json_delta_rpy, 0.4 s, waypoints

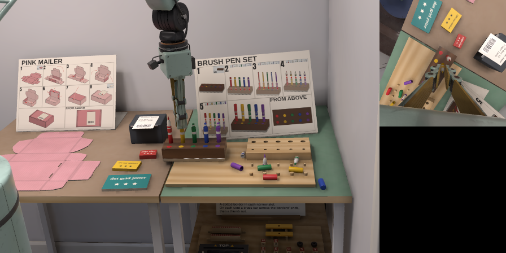R 749 -342 916, 0 0 -100, 93 38 0, 13. Base. Camera -761 -641 1519, 91 16 -38, 14 -99 -9

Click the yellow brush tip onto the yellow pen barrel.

{"arm": {"position": {"x": -0.9, "y": 0.8, "z": -1.0}, "rotation": {"roll": 0.0, "pitch": -0.1, "yaw": 0.0}, "grip": 0.16}, "base": {"forward": -0.1, "left": 0.0, "turn_left": 0.0}}
